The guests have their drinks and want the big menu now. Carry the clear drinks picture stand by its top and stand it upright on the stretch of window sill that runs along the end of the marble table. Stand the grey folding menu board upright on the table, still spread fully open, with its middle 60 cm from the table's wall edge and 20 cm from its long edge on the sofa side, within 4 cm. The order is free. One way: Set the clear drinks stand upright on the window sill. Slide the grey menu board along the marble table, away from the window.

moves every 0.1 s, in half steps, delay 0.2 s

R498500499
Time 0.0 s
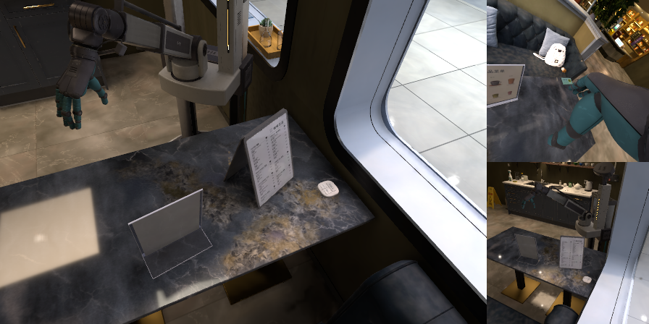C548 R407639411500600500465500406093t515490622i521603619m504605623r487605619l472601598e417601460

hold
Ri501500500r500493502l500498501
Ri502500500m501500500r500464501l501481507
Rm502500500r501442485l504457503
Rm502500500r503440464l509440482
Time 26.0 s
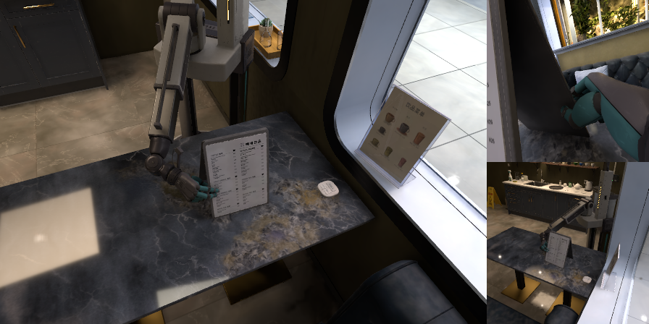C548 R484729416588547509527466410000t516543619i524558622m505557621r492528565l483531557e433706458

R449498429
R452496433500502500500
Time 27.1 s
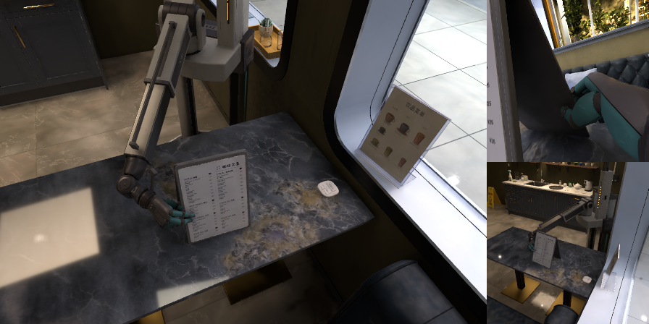C548 R467729391588547508526466410000t516544619i524558622m505558621r492528565l483531557e418708433

R484498472
R484500469
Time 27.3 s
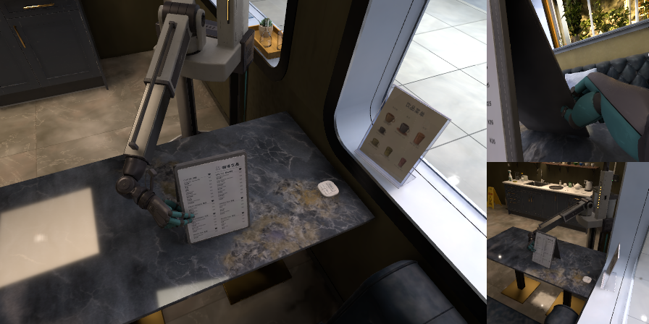C548 R466729390588547508526466410000t516543619i524558622m505558621r492528565l483531557e417708433

R484500469
R484500472
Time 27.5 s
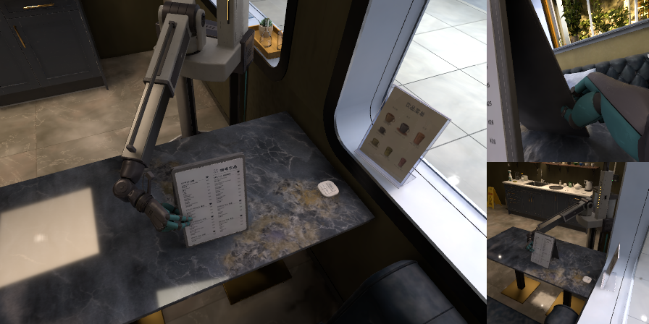C548 R465729387588547508526467410000t516543619i524558622m505558621r492528565l483531557e416708430

R487502478i497485494m500487493r500501498
R490504485
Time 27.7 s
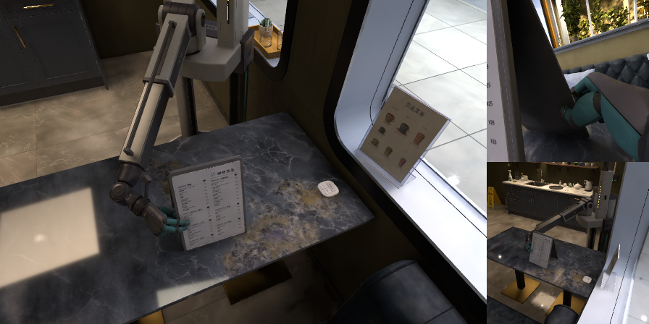C548 R463730383588547508526467410000t516544619i524558622m505558621r492528565l483531557e415708426

hold
hold
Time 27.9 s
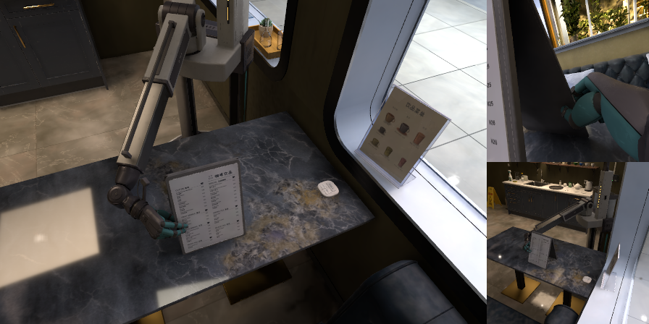C548 R462730381588547508526467410000t516543619i524557622m506558621r492529564l483531557e413709423

hold
hold
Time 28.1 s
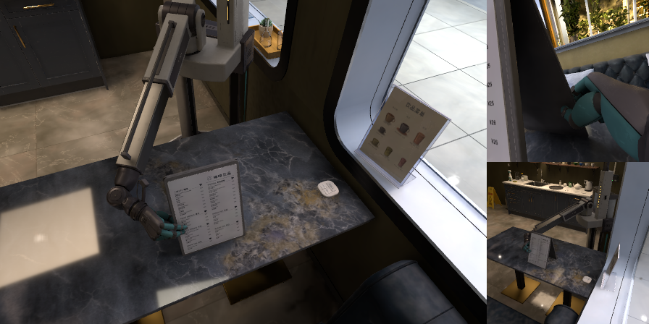C548 R462731381588547508526467409000t516544619i524557622m506558621r492529564l483531557e413709423

Rt504519490i497489496m499490495
Rt501507497i499496499m500497498r500500499
Rt500499500i501500500m500501500r500500501l501500500
Ri501500500r499500500l500500499
Rt500499500i500501500r500500499l499500500
Rm500501500r500500499l500500501
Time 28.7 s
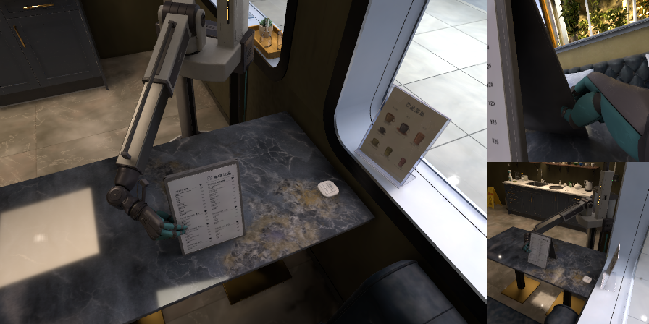C548 R462730381588547508526466409003t515541619i525559622m506559622r492529565l483531556e413709423

Rt500498500i500503500m500503500l500500501
Rt500490500i500507500m500507500r500500503l500500502
Rt500488502i500508501m500506501l500501505
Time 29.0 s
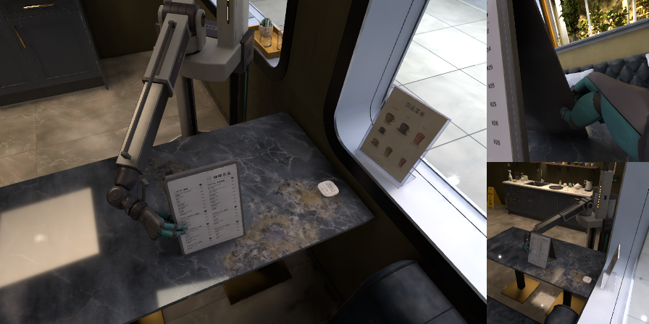C548 R462730381588547508526466409004t515541619i524560622m506560622r492529564l482531556e413709423

Ri499506501r499502509l500501510
R496498500t500494502i499504501m500502501l500500506
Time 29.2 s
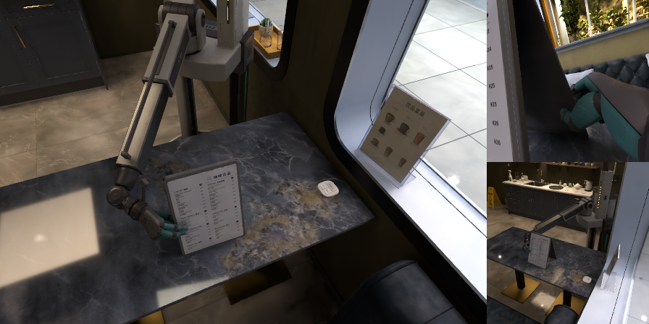C548 R462730381588547508526466409014t515536620i525564622m506564622r492529566l482531558e413709423

R481492496r499501504l500500503
R465482493t500498501i500501500m500502501r500501503l500500505
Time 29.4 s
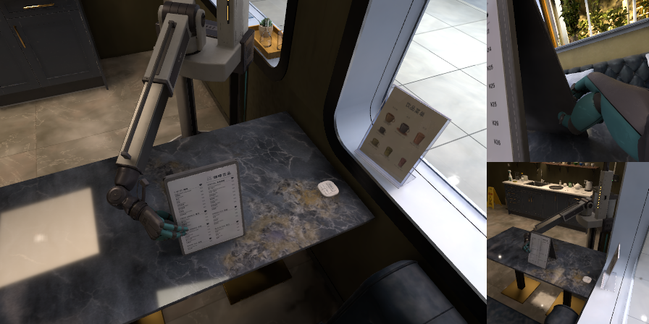C548 R462730381588547508526466409024t515529621i524569623m506567623r492530573l482531564e413709423

R446472488t500498500m500503500r500501503
R436464487t500499500i500499500m500501500r500501503
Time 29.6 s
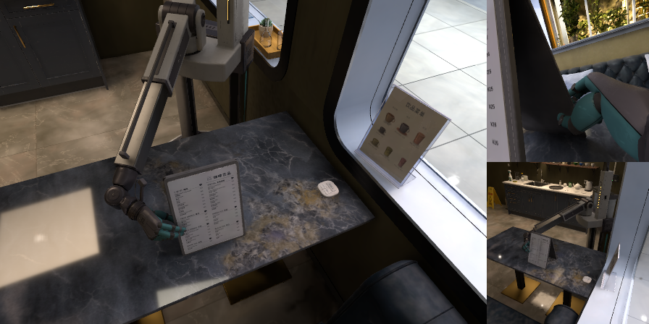C548 R460729380588547508526466409026t515528622i524570623m506567623r491530574l482531565e412708422

R431458491t500496500i500503500m500504500r500500502l500501502
R429450497t500498500i500501500m500501500r500500501
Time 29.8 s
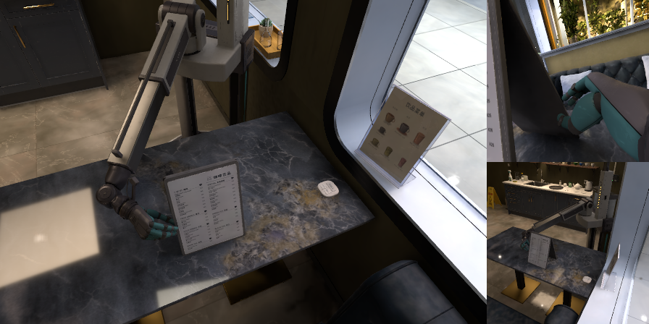C548 R453726379588547508526466409028t515527622i524570623m506569623r492531576l482531568e407706421

R429446501t500496500i500504500m500504500l500501501
R434446505t500499500i500500499m500501500l500501501
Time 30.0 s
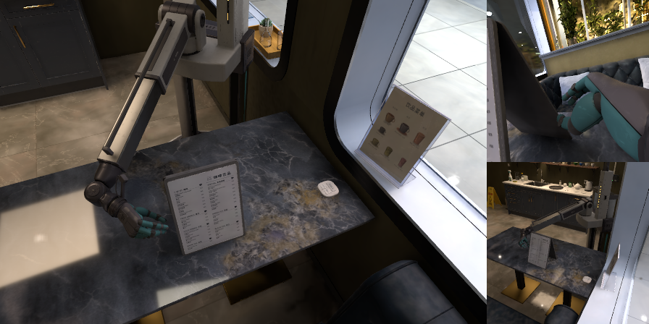C548 R444720378588547508526466409032t515524622i524571623m506571623r492531578l482531570e397699420

R446454505t500496500i500503500m500504500
R465470504t500494500i500506500m500506500
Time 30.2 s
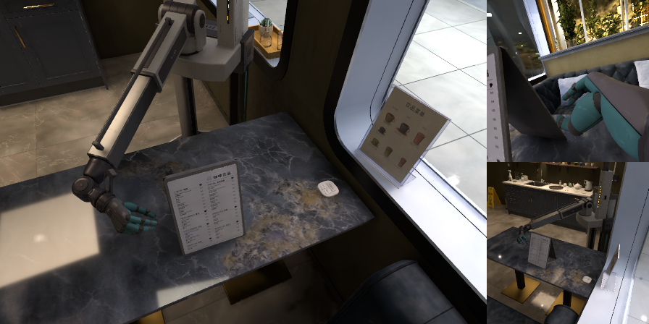C548 R438715378588547508526466410034t515523622i524572623m506572623r491531578l482532570e394697420

R480484502t500491500i500510500m500509500
Rt500489500i500510500m500510500
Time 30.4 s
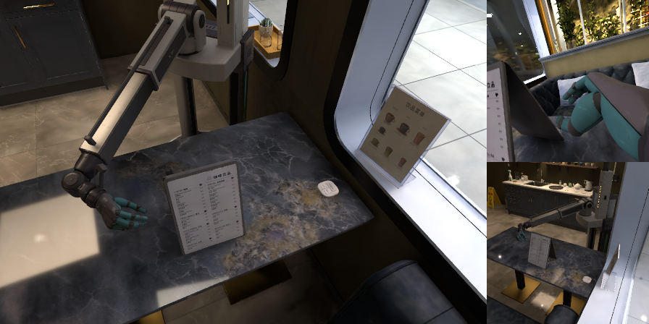C548 R433711379588547508526466409037t515522622i524573623m506574623r491531578l481532570e389692421

Rt500492500i500507500
hold
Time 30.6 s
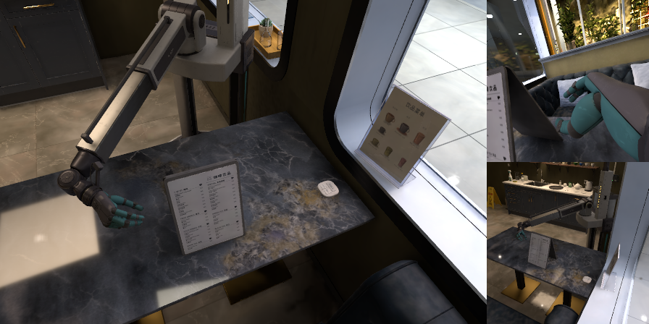C548 R432709379588547508526466410049t515516622i524580623m506580623r491531578l481532570e387691421

hold
hold
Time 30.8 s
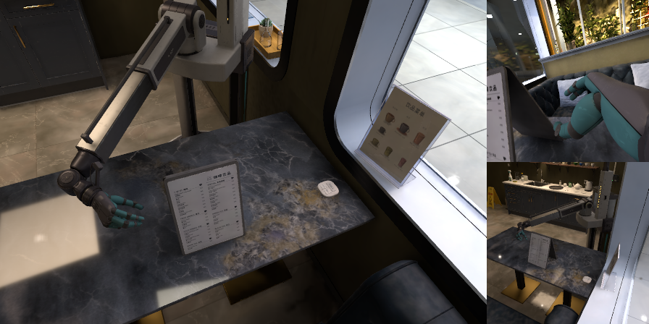C548 R432709379588547508526466410059t515511622i524584623m506584623r491531578l481532570e386691421

hold
hold
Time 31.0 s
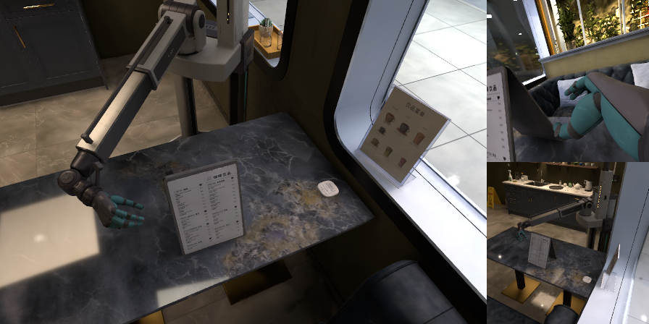C548 R432709379588547508526466410060t515510622i524585623m506585623r491531578l481532570e387691421

hold
hold
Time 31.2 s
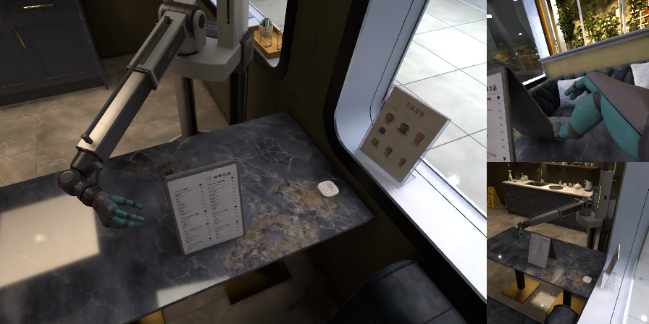C548 R432710379588547508526466410060t515510622i524585623m506585623r491531578l481532570e387691421

hold
hold
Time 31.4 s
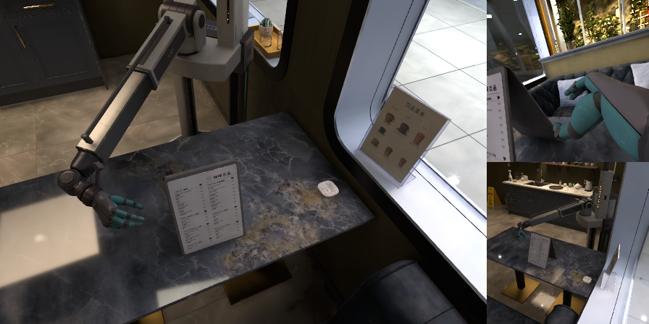C548 R432710379588547508526466410060t515510622i524585623m506585623r491531578l481532570e387691421

hold
hold
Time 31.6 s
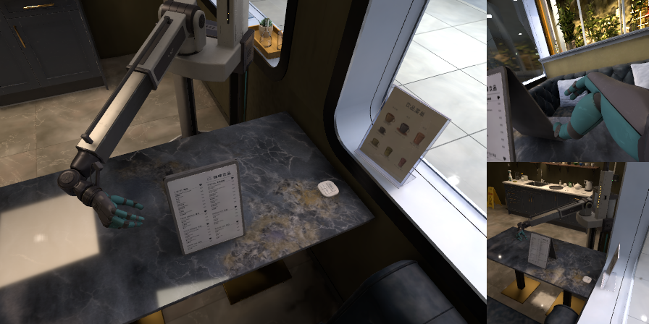C548 R432710379588547508526466410060t515510622i524585623m506585623r491531578l481532570e387691421

done
